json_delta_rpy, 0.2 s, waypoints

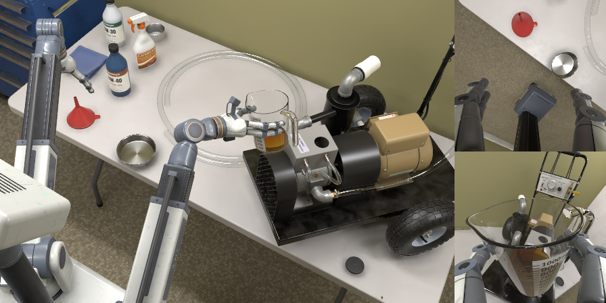R 687 -154 508, 83 -49 -26, -42 -86 29, 112, tips 0 -68 146, 12 62 147, -12 61 147. L 580 514 356, 0 0 -100, 54 -84 0, 126, tips 0 75 145, 12 -74 147, -12 -74 147. Camera -203 -505 1554, 55 29 -79, 50 -86 4

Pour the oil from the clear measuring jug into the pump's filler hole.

{"right": {"position": {"x": 2.8, "y": -53.1, "z": 7.2}, "rotation": {"roll": -9.0, "pitch": 2.1, "yaw": -2.2}, "grip": 0.77, "thumb": {"thumb_x": 0.0, "thumb_y": 33.4, "thumb_z": 3.2}, "index": {"index_x": 0.0, "index_y": -29.1, "index_z": 1.0}, "middle": {"middle_x": 0.0, "middle_y": -29.0, "middle_z": 1.0}}, "left": {"position": {"x": -0.1, "y": 0.0, "z": 0.0}}}
